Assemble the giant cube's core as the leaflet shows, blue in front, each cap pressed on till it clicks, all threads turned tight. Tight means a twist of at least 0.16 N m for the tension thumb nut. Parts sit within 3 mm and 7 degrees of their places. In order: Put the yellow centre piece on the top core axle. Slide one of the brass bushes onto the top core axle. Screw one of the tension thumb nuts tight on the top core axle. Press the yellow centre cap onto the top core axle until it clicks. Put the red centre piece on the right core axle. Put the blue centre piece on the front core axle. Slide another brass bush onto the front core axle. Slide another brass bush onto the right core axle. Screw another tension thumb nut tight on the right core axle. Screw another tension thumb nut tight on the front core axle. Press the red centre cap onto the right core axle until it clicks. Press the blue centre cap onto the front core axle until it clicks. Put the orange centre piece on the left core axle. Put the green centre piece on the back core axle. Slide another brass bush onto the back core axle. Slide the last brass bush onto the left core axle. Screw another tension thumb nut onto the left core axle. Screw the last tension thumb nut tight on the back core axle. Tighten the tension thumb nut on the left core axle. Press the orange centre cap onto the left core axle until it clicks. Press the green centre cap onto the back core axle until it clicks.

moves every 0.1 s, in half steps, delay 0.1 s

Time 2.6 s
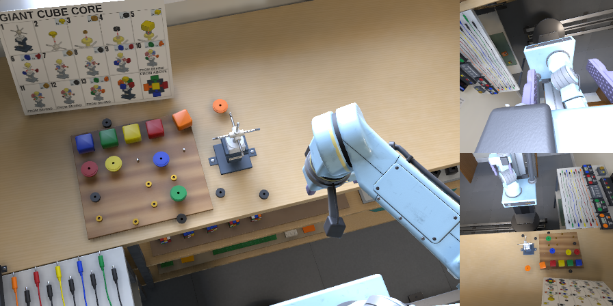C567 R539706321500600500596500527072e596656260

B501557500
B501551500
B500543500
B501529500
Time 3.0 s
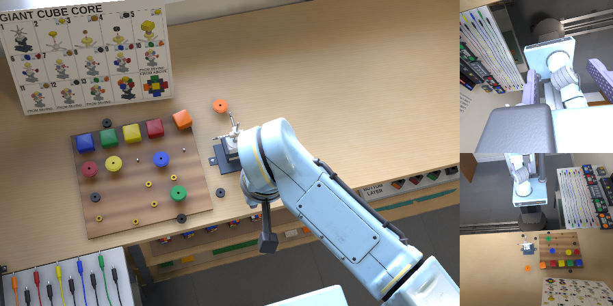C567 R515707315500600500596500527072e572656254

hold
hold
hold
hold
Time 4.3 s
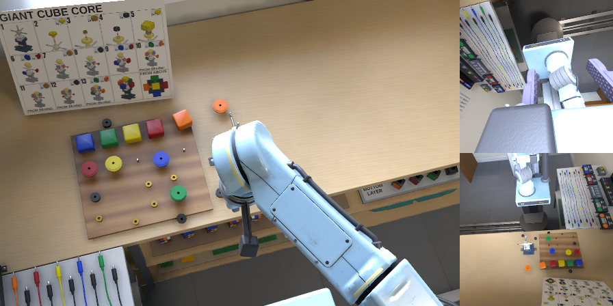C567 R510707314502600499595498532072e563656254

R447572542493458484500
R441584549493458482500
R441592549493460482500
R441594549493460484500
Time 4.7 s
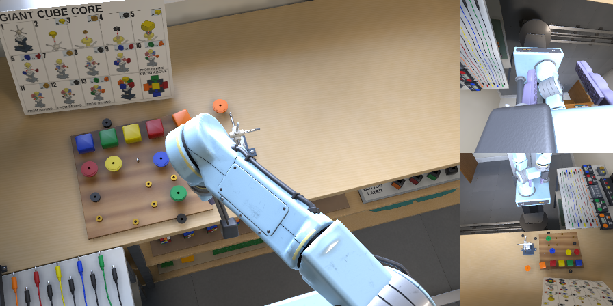C567 R499722323515599497580490559051e546656266

R441594549495460485500
R441594551495462485500
R441596551495462485500
R441594551495462487500
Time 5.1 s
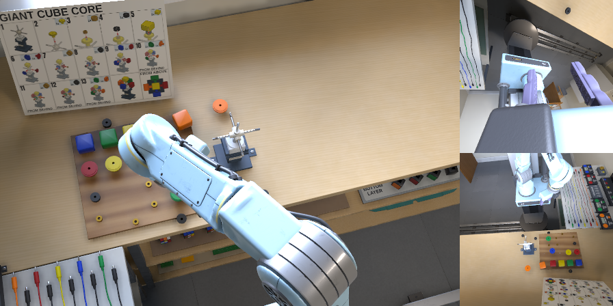C567 R485745335529596498555485582050e520664285

R441594551495462487500
R440596553495462485500
R440596553495462485500
R443594552495462487500
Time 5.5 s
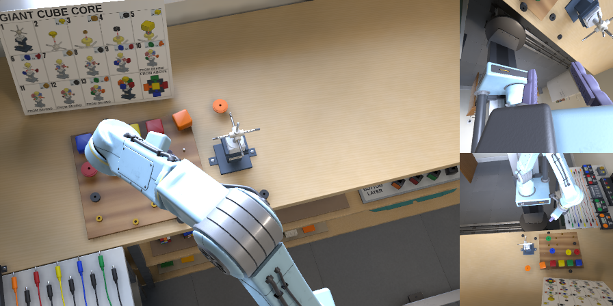C567 R472765346540592503528484595050e501678299

R440596553495462485500
R440594553495462485500
R442594554495462487500
R442596556495460485500
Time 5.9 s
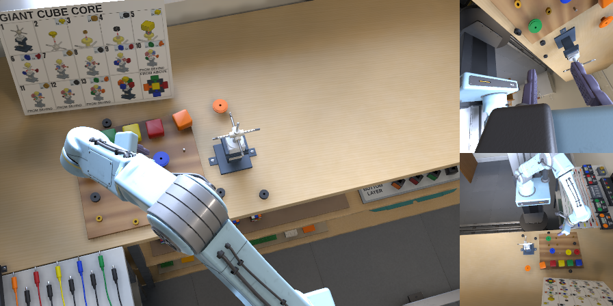C567 R461784356547588510502487599050e489693307

R442598556495460485500
R442594554495460485500
R449586549495460485500
R459572541496464487500
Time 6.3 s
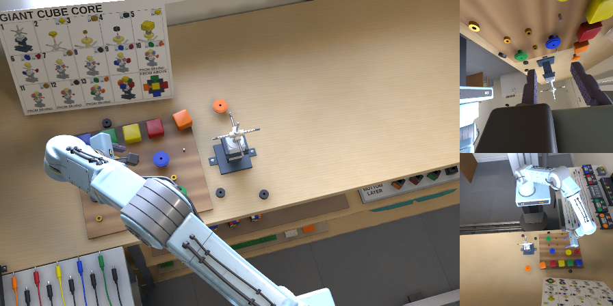C567 R448805367553582521472494596050e476719314

R474550527498472491500
R486530518497480493500
R493512507
R498504502
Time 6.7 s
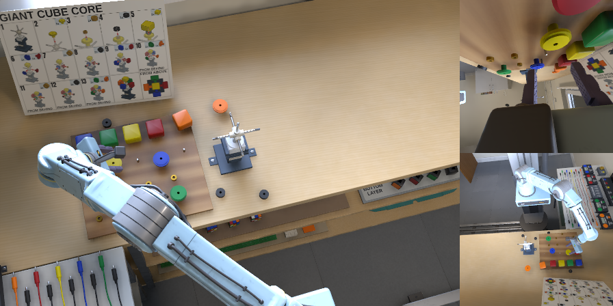C567 R442817374554579530452500588050e471734316

hold
hold
hold
R497512505
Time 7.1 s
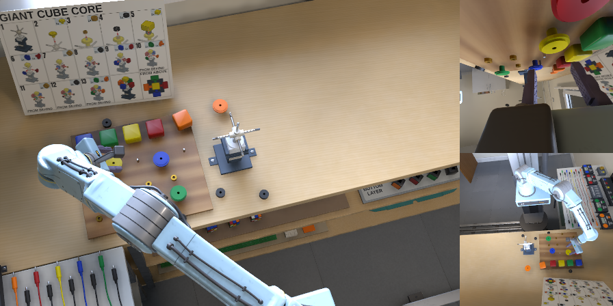C567 R442817374554579530451500587050e470735316

R494526511
R494536509
R497536505
R500532502
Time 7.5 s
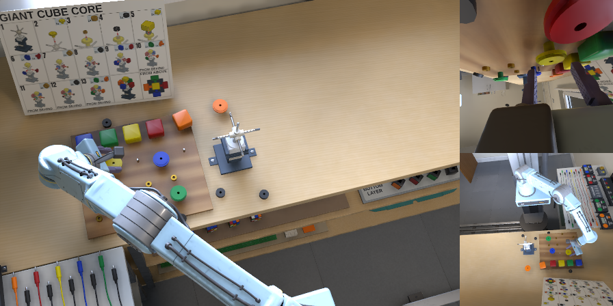C567 R441824375554579530451500587050e470742317

R499524504500500500479
R498512502
R498502502
hold
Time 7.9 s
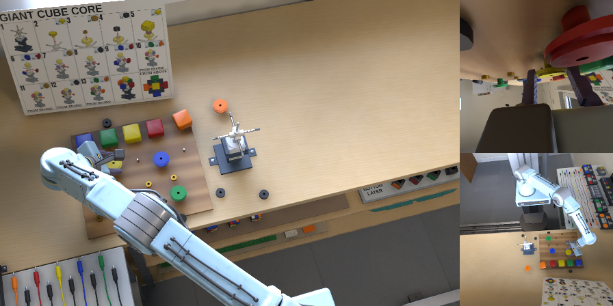C567 R441827376554579530451500587042e469746318

hold
hold
hold
R500492500
R500482500
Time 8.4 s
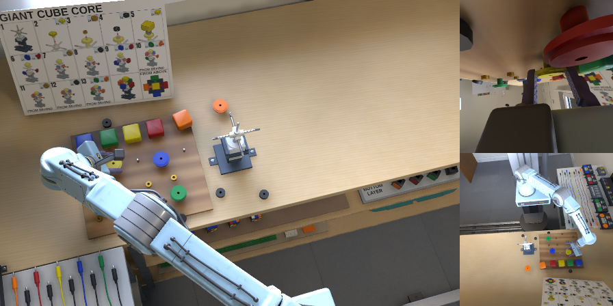C567 R441827376554579530451500587041e469746318

R500470500
R502462500
R516454501500504500500
R536450503500512500500
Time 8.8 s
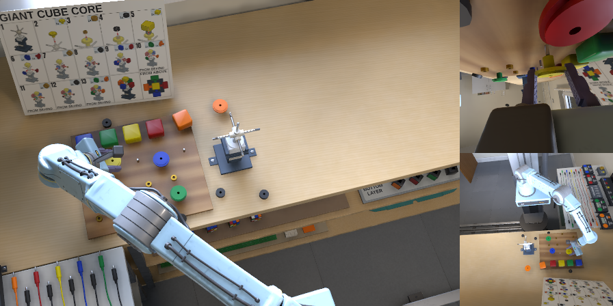C567 R441820376554579530451500587041e471738317

R564440507500516500500
R584430509500518500500
R598426509500520500500
R600430510500522500500
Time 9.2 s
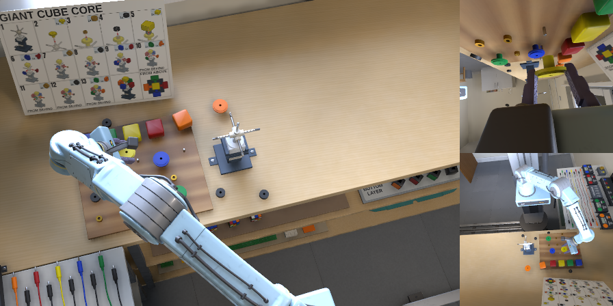C567 R453808377556579525460500592041e476725319

R604430511500522500500
R602430510498520500500
R604430511498520500500
R604432513500520498500
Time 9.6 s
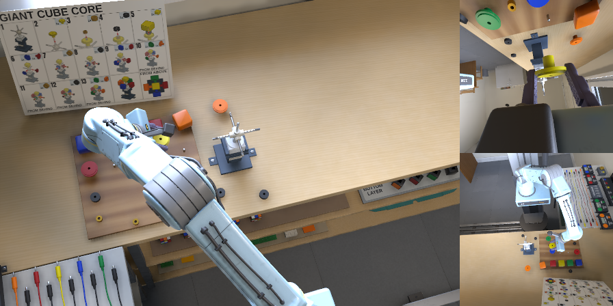C567 R475793380559579516475500597041e488706320

R602434512500520498500
R602436510500520500500
R596444509500520500500
R580456508500518500500
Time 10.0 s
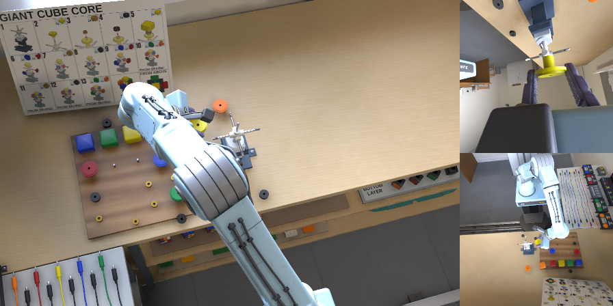C567 R497779382561579507489500599041e501694320

R554474507498514500500
R536488503498510500500
R518496502
hold
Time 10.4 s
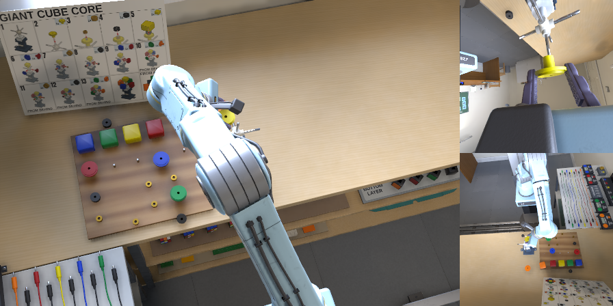C567 R510772384561579500500500600041e508689321

hold
hold
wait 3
R512502502
R524504503
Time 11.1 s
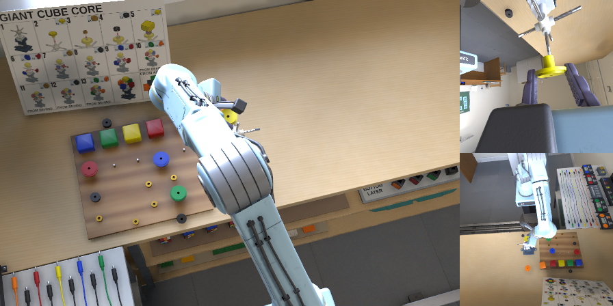C567 R511772384561579499500501600041e508689321

R530506504
R528508504
R520510504
R508510502
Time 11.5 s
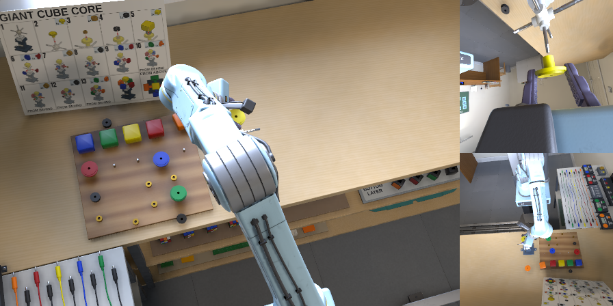C567 R517774385561579499500501600041e511688322

R502510500
R500510500
R500510500
R500510500
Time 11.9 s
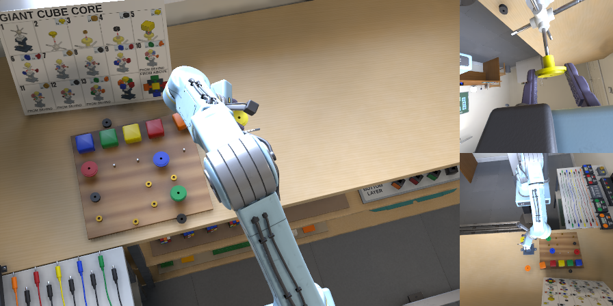C567 R518776385561579499500500600041e511689323

R500508500
hold
hold
hold
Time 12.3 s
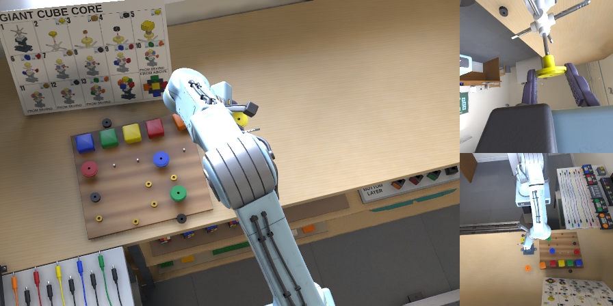C567 R518777385561579499500501600041e510690323

R501506496508500500500
R502512492513500498500
R499514494508500500500
R499516496
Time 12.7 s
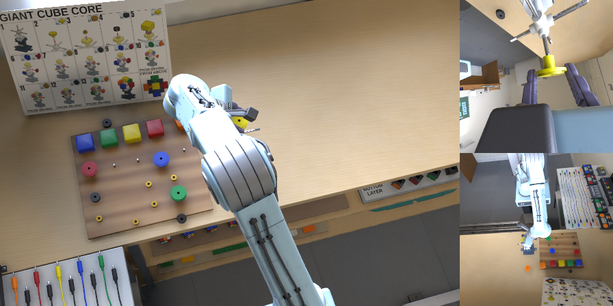C567 R518779384562578505500494600040e510689322

R498512500492500500500
R498508502487500502500
R498508502489500502500
R498508502
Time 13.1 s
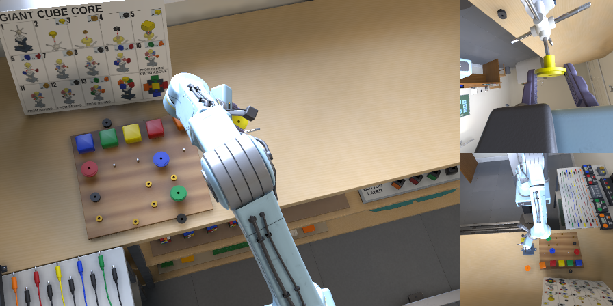C567 R518779385562579501501498600040e510690323

hold
hold
R498500502
R500494502
R499494506494498501500
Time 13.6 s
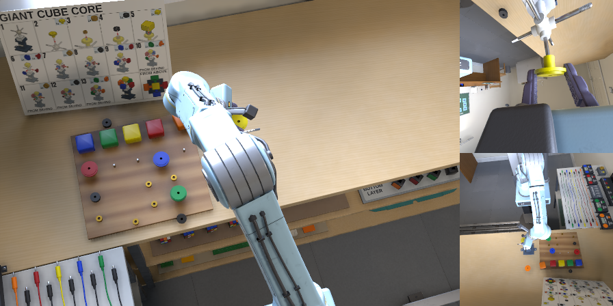C567 R518779385562579500501500600040e510690324

R498496510489500502500
R498506510492500500500
R498512508
R499510504508498500500
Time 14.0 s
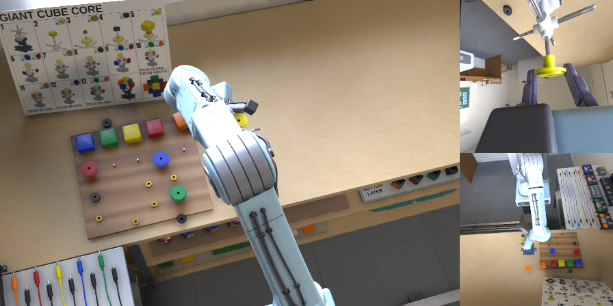C567 R518779385562578494501507600040e510692326

R498510500514498503500
R498510500
hold
hold
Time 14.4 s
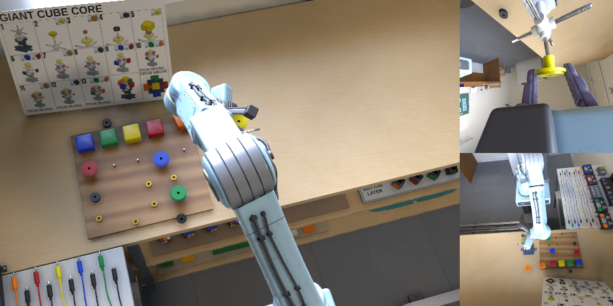C567 R518779385561579500501500600040e510690324

R498500502500500500500
R498494500
R498496498506498501500
R499500494512498500500
R499508494
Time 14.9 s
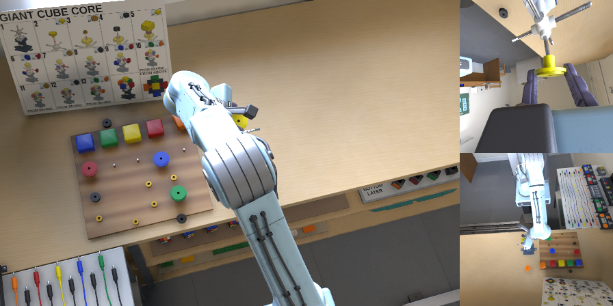C567 R518779385561579501500498600040e510690323

R499512496
R498510500492502500500
R498508502485500501500
hold
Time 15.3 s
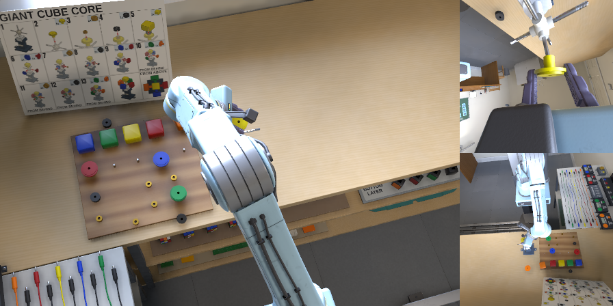C567 R518779384562578503501495600040e510689323

R498508502496500501500
hold
hold
hold
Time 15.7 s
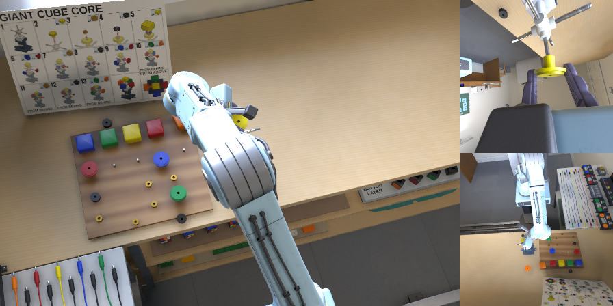C567 R518779385562579500501499600040e510691324

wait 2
R498500502
R500494502
R499494506494498501500
R498496508490498500500
R498506510492500500500
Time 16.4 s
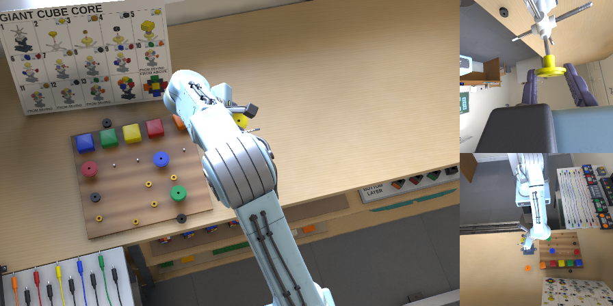C567 R518779385562579498500502600040e510691324

R498512508
R499512504508498502500
R498510500514498501500
R498510500
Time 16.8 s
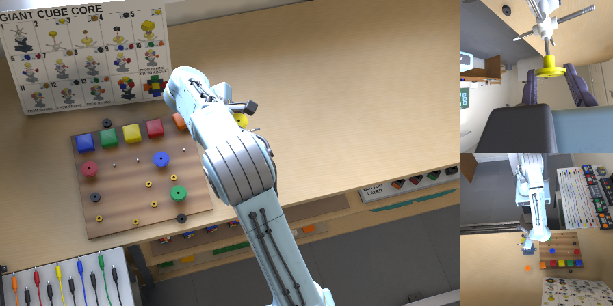C567 R518779385562579496501504600040e510692325

hold
hold
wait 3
R498500502
R498490502
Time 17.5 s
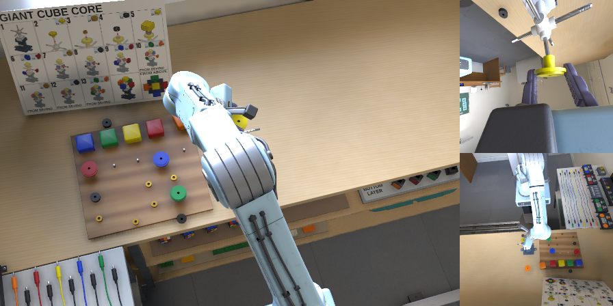C567 R518779385562578500501500600040e510691324

R498478502
R494470501
R479476502
R465486503
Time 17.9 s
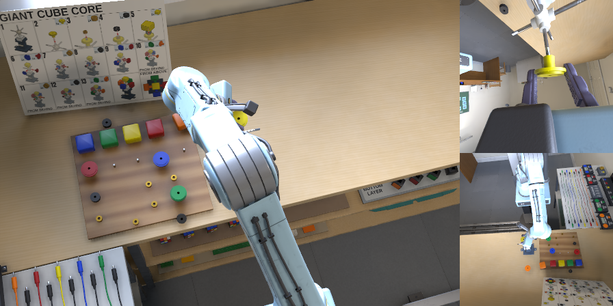C567 R517775385562579499500500600040e511689323

R465494499
R478498500
R488498500
R496500501
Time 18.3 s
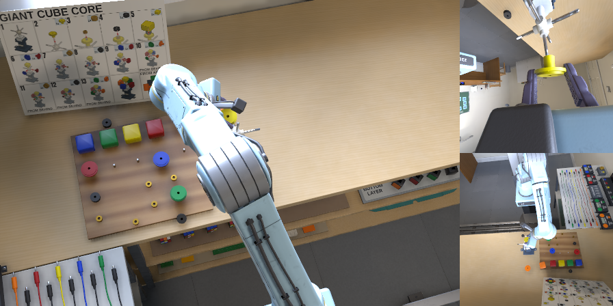C567 R511773385562579500500500600040e508690322

hold
hold
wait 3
R515502499498500500500
R531502500496500499500
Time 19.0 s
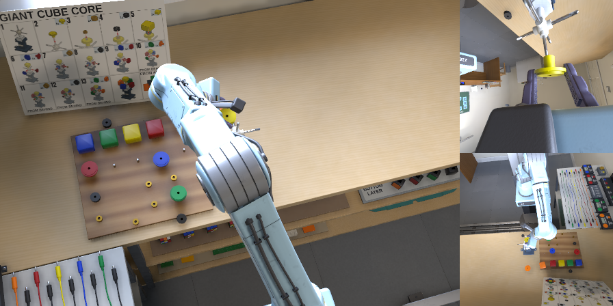C567 R511773385562579500500500600040e508690322

R536504501496500501500
R531506500
R516508499500500500500
R506510499
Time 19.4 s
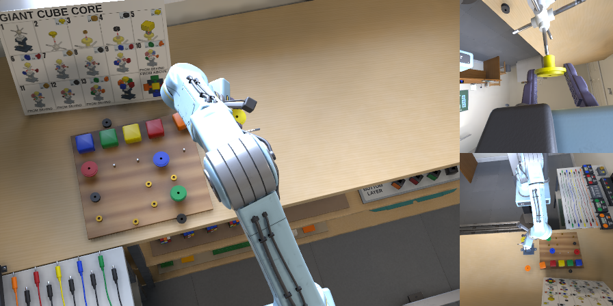C567 R517774385561579498500503600040e511689323

R502514500
R500514500
hold
hold
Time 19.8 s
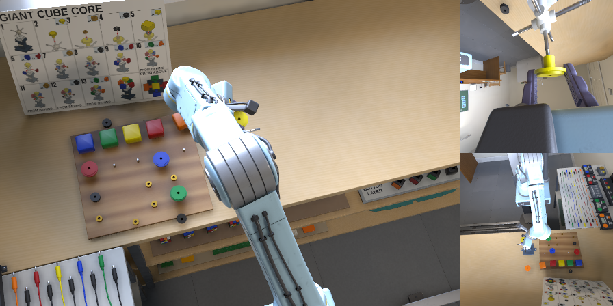C567 R518777385562579498500503600040e511690324

hold
R501506496506500499500
R500514492512500500500
R500516492
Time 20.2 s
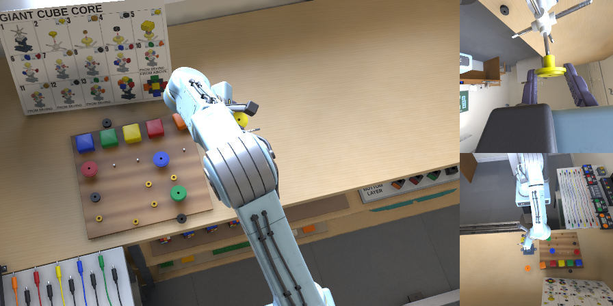C567 R518778385562579499500501600040e511690324

R499514494
R498512498492500500500
R498508502486500499500
R498508502488500500500
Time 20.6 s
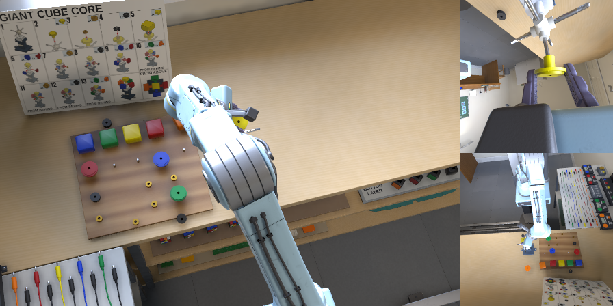C567 R518779385561579502500497600040e510690323

hold
hold
hold
R500516500
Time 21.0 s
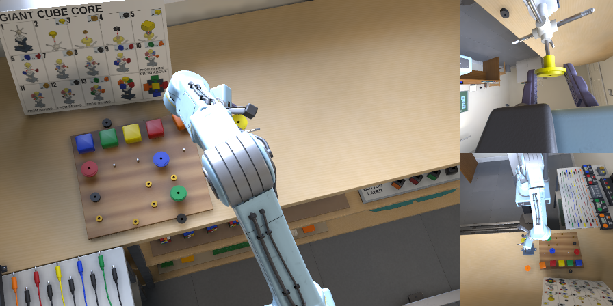C567 R518780385562579498500502600040e510691325

R500530500
R500536500
R500532500
R500516500
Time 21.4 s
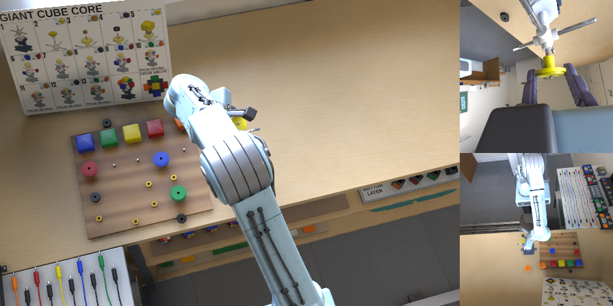C567 R518785385562579498500502600040e509694326

hold
hold
hold
R500504498500500500511
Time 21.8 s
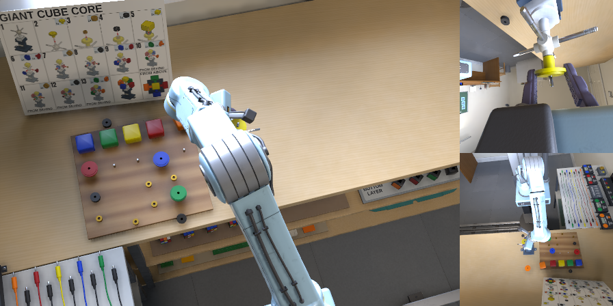C567 R518787385562579498500503600040e509695327

hold
hold
hold
R500498500
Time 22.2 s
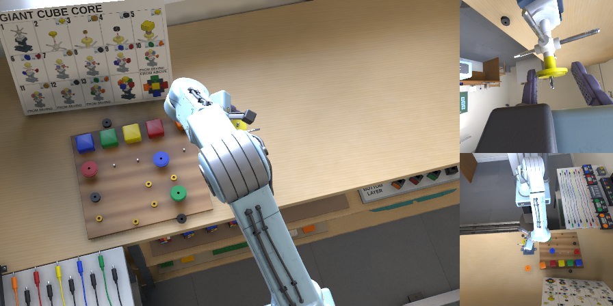C567 R518787385562579498500503600051e509695327

R498492500
R495484497
R491476496
R486472497500500502472
